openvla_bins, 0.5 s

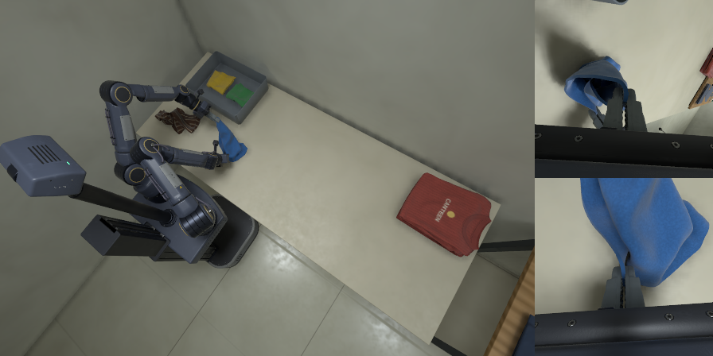R -251 -122 1439, 14 -18 97, 99 0 -14, 3. L -275 -314 1359, 71 48 51, 62 -9 -78, 3. Base. Camera 1341, -13 -30 -94

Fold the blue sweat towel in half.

137 125 89 117 122 107 8 131 125 100 106 91 115 8 128 128 128
